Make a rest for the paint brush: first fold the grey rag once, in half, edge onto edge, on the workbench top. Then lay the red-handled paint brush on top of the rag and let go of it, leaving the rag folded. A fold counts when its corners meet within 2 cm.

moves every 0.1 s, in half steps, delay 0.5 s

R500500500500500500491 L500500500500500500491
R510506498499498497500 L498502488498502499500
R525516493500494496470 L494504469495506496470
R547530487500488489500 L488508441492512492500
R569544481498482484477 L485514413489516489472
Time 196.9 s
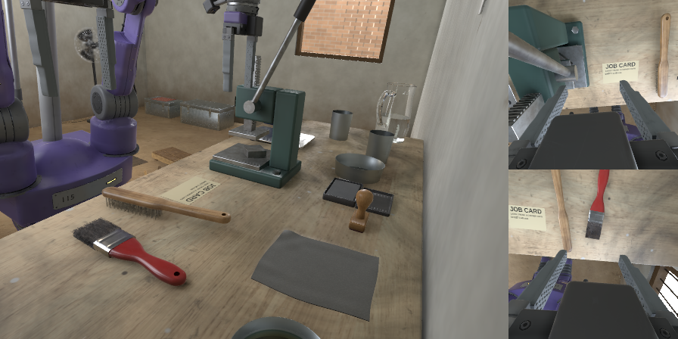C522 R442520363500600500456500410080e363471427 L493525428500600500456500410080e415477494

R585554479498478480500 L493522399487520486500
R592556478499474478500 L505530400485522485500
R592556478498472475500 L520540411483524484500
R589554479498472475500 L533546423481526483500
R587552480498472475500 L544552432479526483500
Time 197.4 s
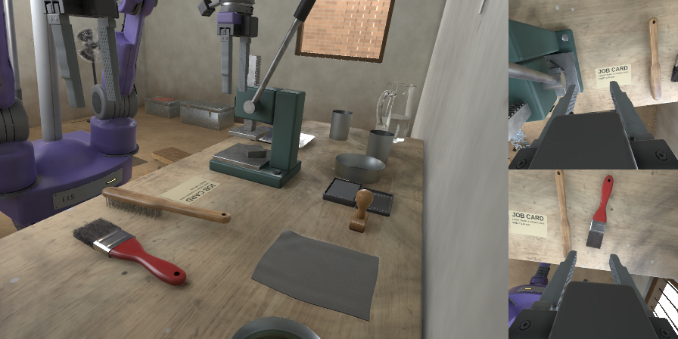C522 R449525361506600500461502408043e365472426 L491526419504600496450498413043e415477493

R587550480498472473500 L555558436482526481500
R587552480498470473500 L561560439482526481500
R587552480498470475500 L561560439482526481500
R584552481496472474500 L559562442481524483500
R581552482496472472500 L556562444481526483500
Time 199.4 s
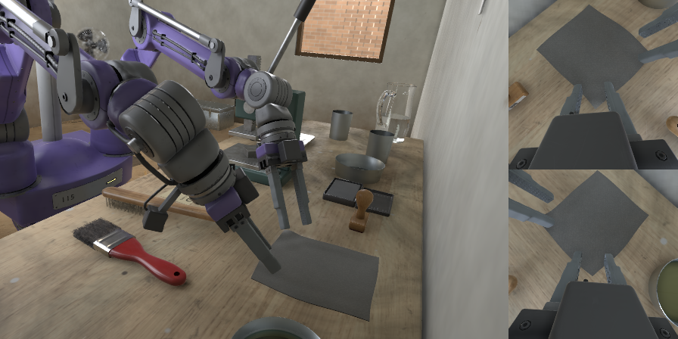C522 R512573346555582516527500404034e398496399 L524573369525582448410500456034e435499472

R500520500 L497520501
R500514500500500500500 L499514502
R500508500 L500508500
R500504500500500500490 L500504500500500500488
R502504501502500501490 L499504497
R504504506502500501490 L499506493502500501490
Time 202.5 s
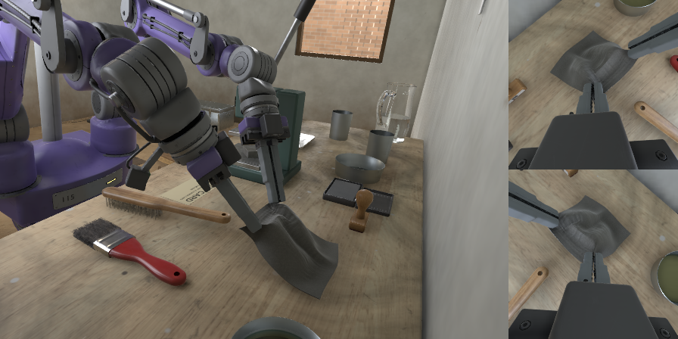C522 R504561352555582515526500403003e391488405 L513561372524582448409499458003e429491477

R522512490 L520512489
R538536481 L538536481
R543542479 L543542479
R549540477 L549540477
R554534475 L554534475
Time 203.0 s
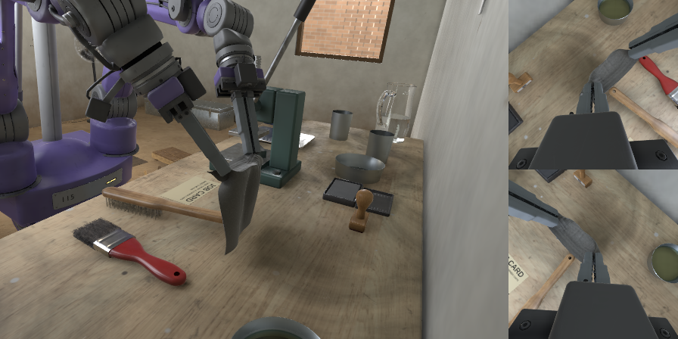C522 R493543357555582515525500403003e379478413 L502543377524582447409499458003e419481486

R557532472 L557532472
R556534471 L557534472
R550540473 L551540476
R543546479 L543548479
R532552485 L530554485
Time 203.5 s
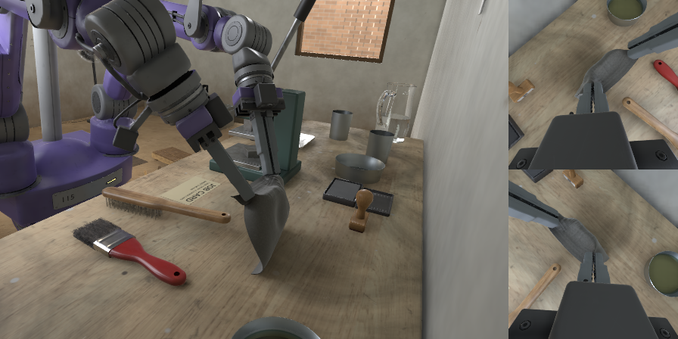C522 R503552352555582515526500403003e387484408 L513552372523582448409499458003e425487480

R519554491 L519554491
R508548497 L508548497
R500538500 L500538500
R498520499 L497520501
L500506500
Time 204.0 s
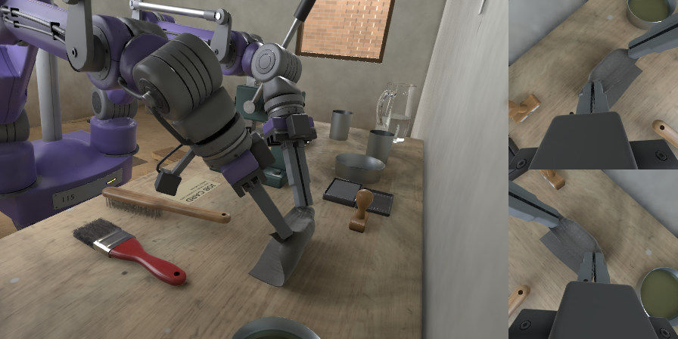C522 R517563346555582515526500403003e399497399 L526563365523582448409499458003e436500471

R500500500
hold
R499502502 L497500503
R492506509500498500500 L488506512502498501500
R484512517 L478512521503496499500
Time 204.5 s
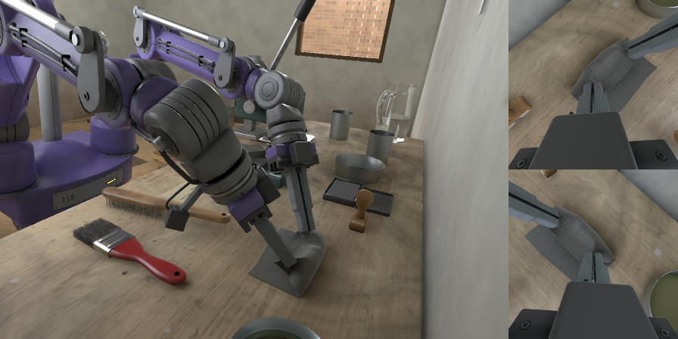C522 R518572345555582515526500403003e402501397 L528572365524582447409499458003e439504469

R480514522500496500500 L473514523501496498500
R481512520500496500500 L475512522500496500500
R489508511 L486508513
R497504503500498500500
L500500500
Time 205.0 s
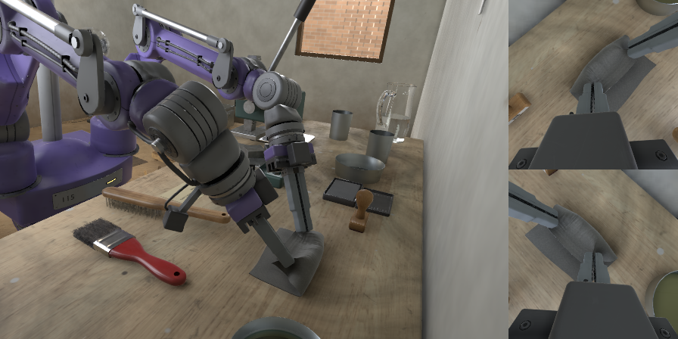C522 R517573346555582515526500404003e402500397 L526573366524582448409500457003e438503469

R500500500
hold
L499500502500498500500
R500504500499494502500 L491506505500494500500
R497510501499488502500 L484510506500488500500
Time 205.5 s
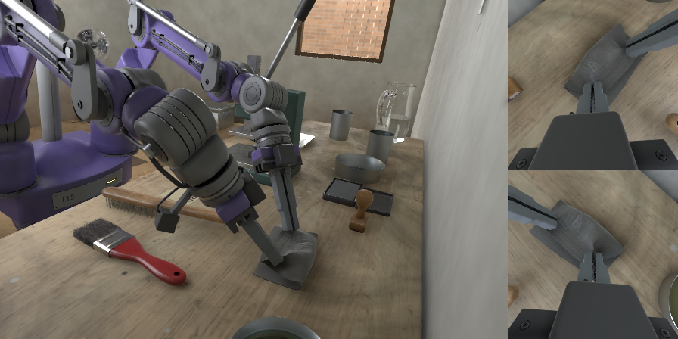C522 R514575350555582516529500404003e400497399 L522575370525582449410500456003e435498472

R497512501500486500500 L481512509500484500500
R497510501500486500510 L481512509500486500510
R498508499 L488508508500492500500
R500504496500496500522 L497504507500496500521
R499500493 L501502507
R499500493500500500513 L501500509500500500517
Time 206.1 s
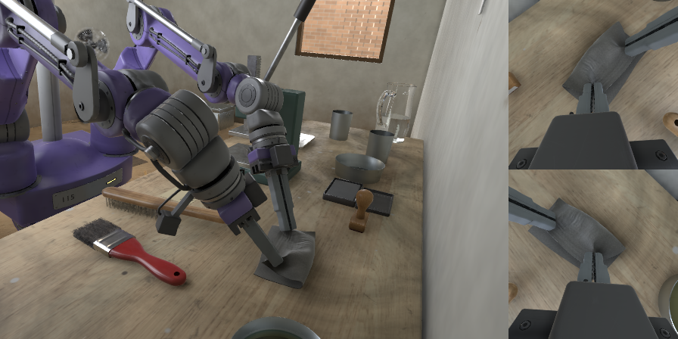C522 R514576350554582519533500406003e400498399 L521576371528582450413500452003e433496473

R498500490 L502500510
R498500490 L502498510
R500494496 L502494505
R501490498 L499490502
hold
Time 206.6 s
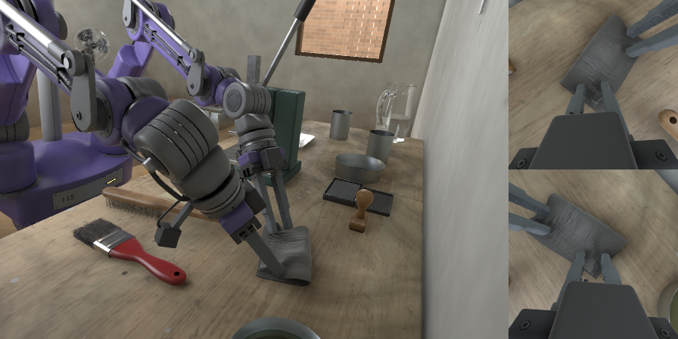C522 R514578349552582522539500408025e401500397 L518578373531582452416500445024e431494474

L500498500
hold
R500500500
R500496500 L500496500
R496482500500506500500 L497482501
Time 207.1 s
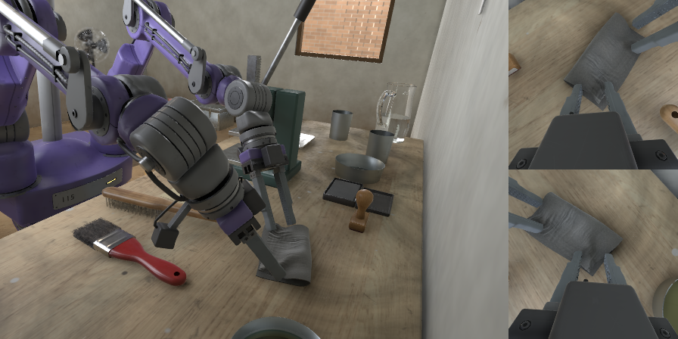C522 R513577347552582522539500408034e401501396 L518577375531582452416500445034e431493475

R491468501500512500500 L493466501
R479458504500518500500 L488456503500498500500
R468456504498524499508 L487452505500496500500
R450464505498530499500 L483454508500490500500
R434474507501534498510 L479462513501486498500
R423484509501536498500 L476466516500482500500
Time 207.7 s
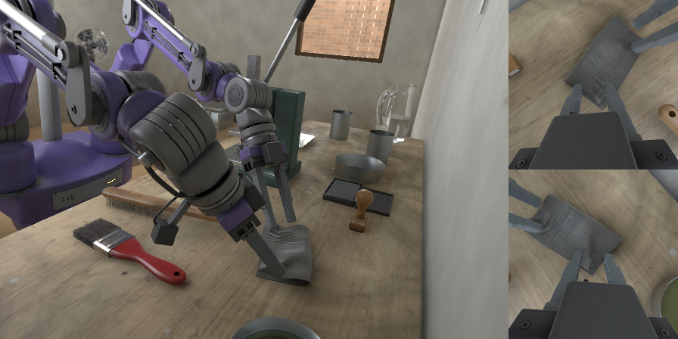C522 R513575347553582521537500407034e401500397 L518575375531582452416500445034e430492476

R418488509500538500506 L478470517500482500500
R416488508500538500500 L478472517500482500500
R416488508500536500507 L478472517500482500500
R415490510502536501500 L476470516500482500500
R415490510502536501506 L476470516500482500500
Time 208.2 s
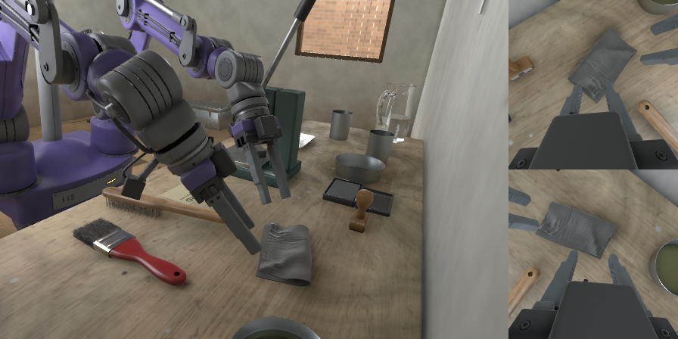C522 R503566348557582508515500401048e389486406 L514564377534582454420500440034e425487479

R415492510499536502500 L478472517500482500500
R418494509499536502505 L478474517500484500500
R429502509500536500500 L480476516500484500500
R437512510500532500500 L484480513500486500500
R446526514500518500500 L486484507500492500500
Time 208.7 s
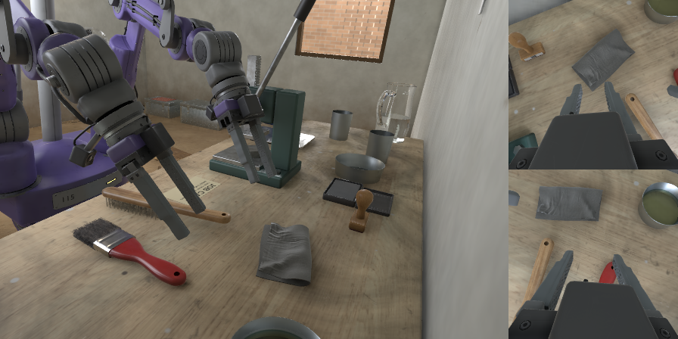C522 R480562351557581489481500402061e371474420 L508556381541582461431500428034e418481484

R453536515 L489486506500496500500
R464538513 L491490505
R476532510
R491520507 L497498501
hold
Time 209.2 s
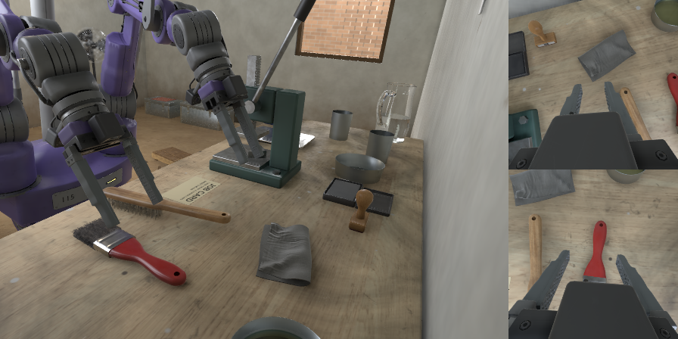C522 R460562353550581471450500413072e357470432 L503549385547582467443500418034e413478488

hold
R500500500
R500502500
R498510499
R498520499501500503500
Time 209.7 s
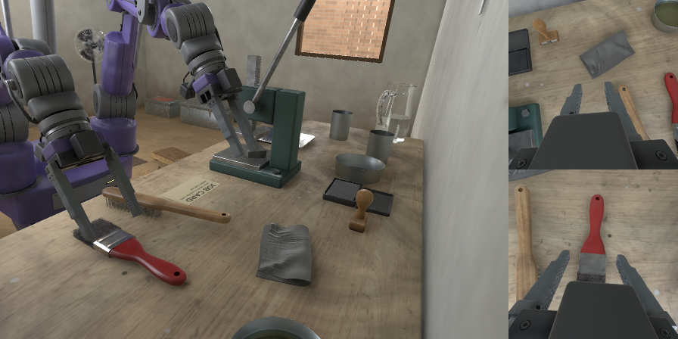C522 R452570356550581470448500414072e354470434 L501547386548582468444500417034e412477490

R498526499
R498528499
R498526499
R500522500
hold
hold
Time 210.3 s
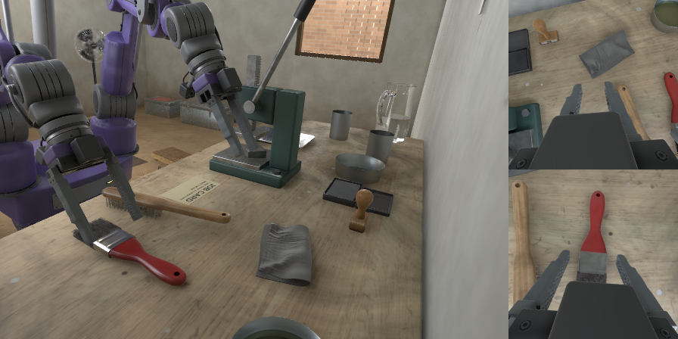C522 R452573356549582470448500414072e355470433 L501547386548582468444500417034e412477490

hold
R500500500500500500460
R500500500500500500460
R500500500500500500460
R500500500500500500460
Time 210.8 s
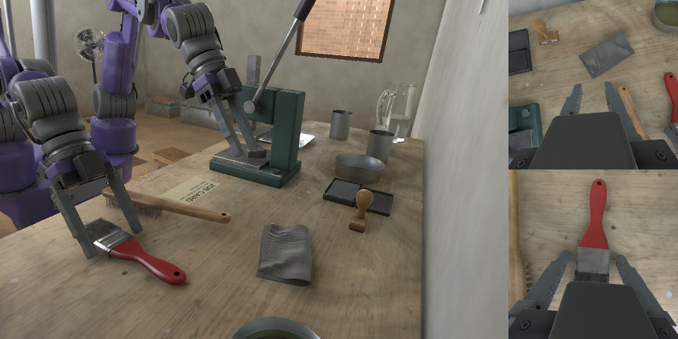C522 R451578356549582470448500414072e359470430 L501547386547582468444500417034e412477490

R500500500500500500490
R500500500500500500490
R500500500500500500490
hold
hold
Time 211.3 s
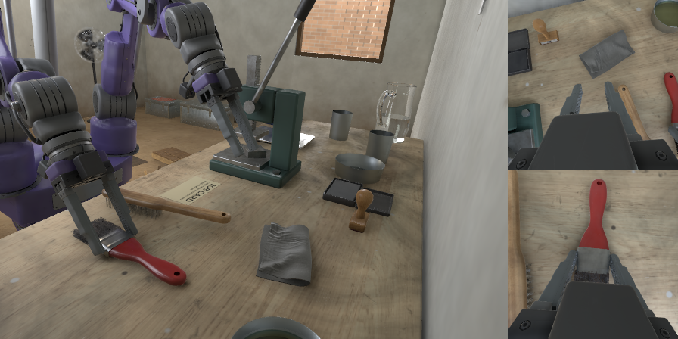C522 R451578356549582470448500414050e359470430 L501547386547582468444500417034e412477490

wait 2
R504482500500496500500
R509462499500490500500
R522446500500482500500
R533440499500476500500
R542452498500470500500
R546470498501466498500
R551486498501464498500
R555494497499462497500
R559498499498462499500
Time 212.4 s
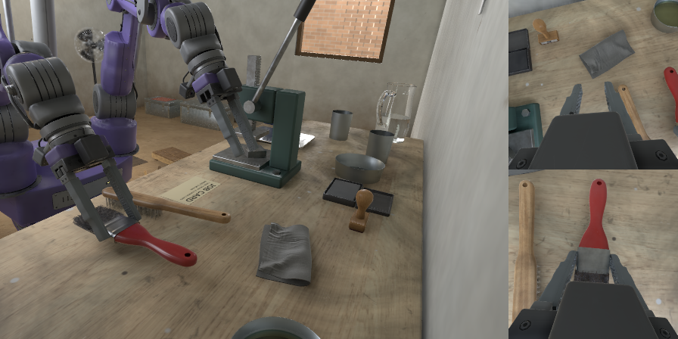C522 R455570356551582475457500410050e357470432 L500547386548582468444500417034e412477490

R561500500500462500500
R562500498500462500500
R562500498501462498500
R561500500501464498500
R559500499500464500500
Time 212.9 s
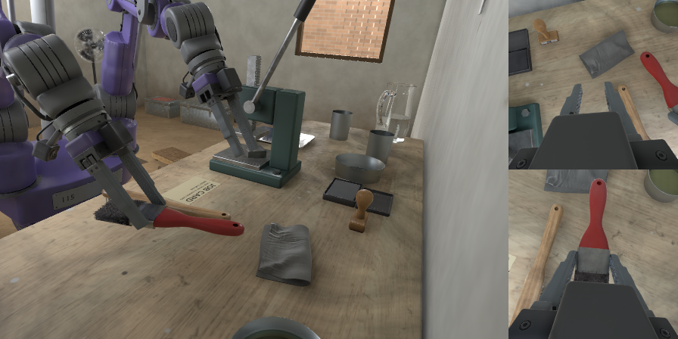C522 R468564356557582493488500401050e363471427 L501547386548582468444500417034e412477490

R558500496500462500500
R558500496500462500500
R558500496501464498500
R557502498501464498500
R553504498500464500500
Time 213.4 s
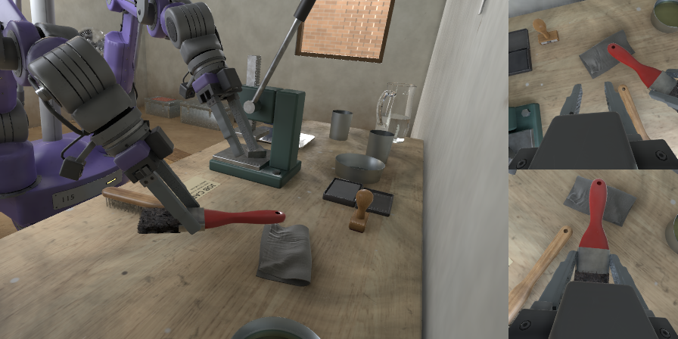C522 R484564356556582513522500402050e376477414 L501547386548582468444500417034e412477490

R549510497500466500500
R547516496501470498500
R545522497501476498500
R539526499500482500500
R530526500500486500500
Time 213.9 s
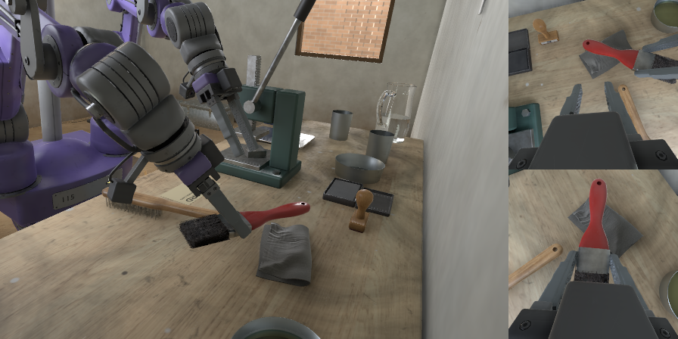C522 R500564355548582531554500416050e391489402 L501547386548582468444500417034e412477490

R515516500
hold
hold
hold
R505514498
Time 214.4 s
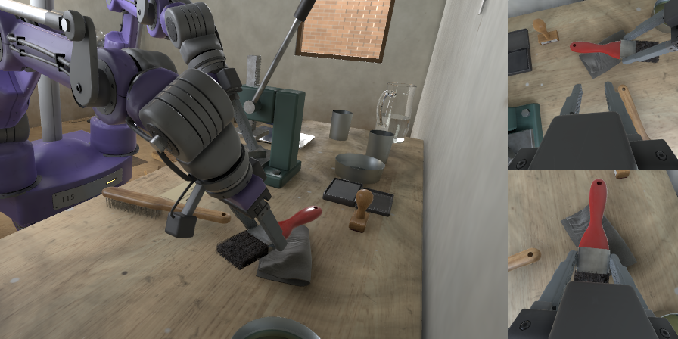C522 R511570354539582542572501431050e404506393 L501547386547582468444500417034e412477490

R508526497500498500500
R507530499
R507526499
R504516500
R502506501
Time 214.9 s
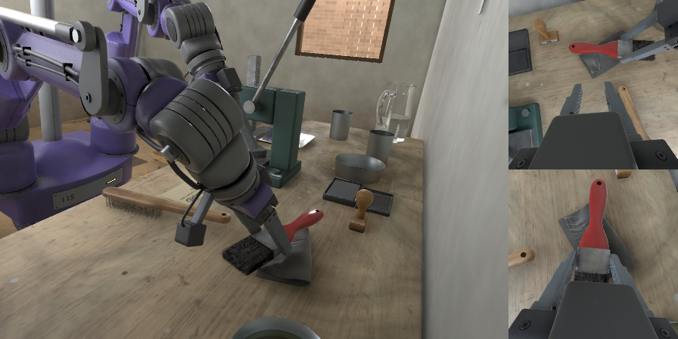C522 R512571354539582542574500432050e406510392 L501547386548582468444500417034e412477490

hold
hold
R500500500498500499516
R498498499
R497484497
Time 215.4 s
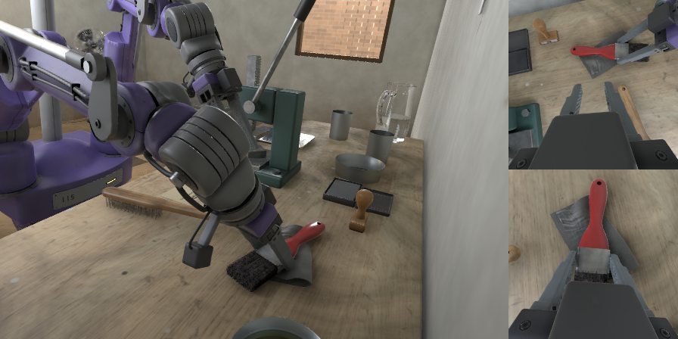C522 R514578354538582543574500433050e408514391 L501547386547582468444500417034e412477490

R492470492
R486454487
R480442481
R473432471
R467428464
R466428462
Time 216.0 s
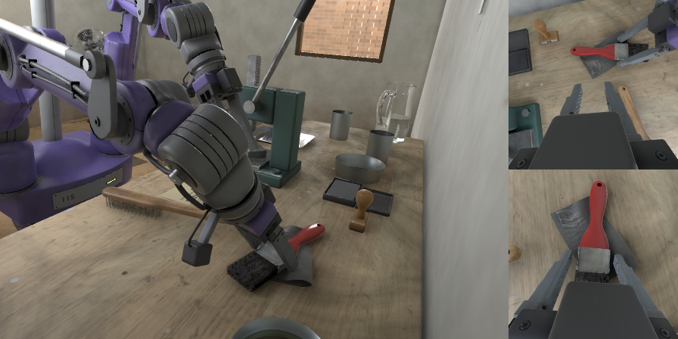C522 R514576354539582542574499433066e408513391 L501547386547582468444500417034e412477490

R467434464
R474450474
R484468482
R492484492
hold
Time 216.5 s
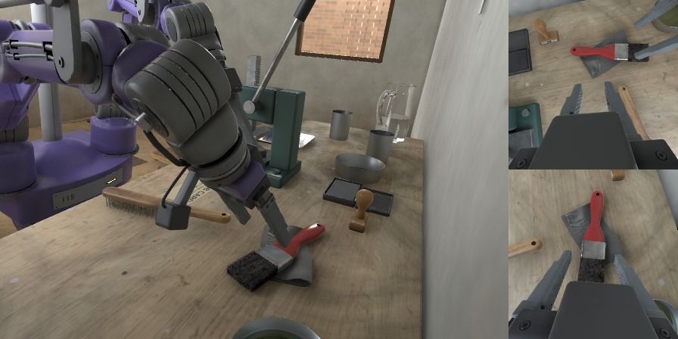C522 R508561348539582542574499433066e405511389 L501547386547582468444500417034e412477490

R500500500
hold
hold
hold
hold
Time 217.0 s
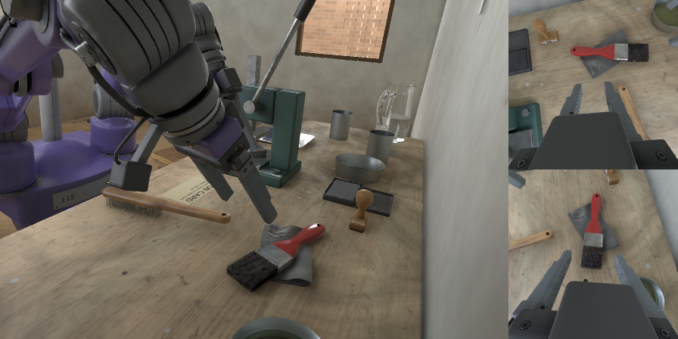C522 R502549341539582542574499433066e404515384 L501547386547582468444500417034e412477490

hold
hold
hold
hold
hold
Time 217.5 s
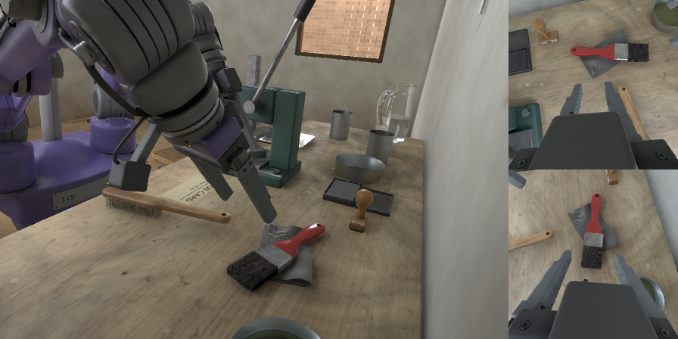C522 R502549341539582542574499433066e404515384 L501547386547582468444500417034e412477490

hold
hold
hold
hold
hold
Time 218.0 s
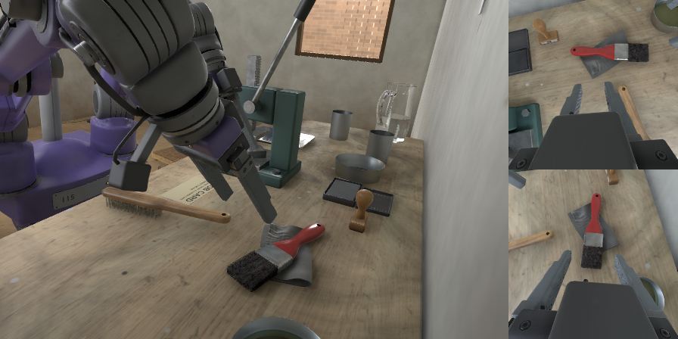C522 R502549341539582542574499433066e404515384 L501547386547582468444500417034e412477490

done
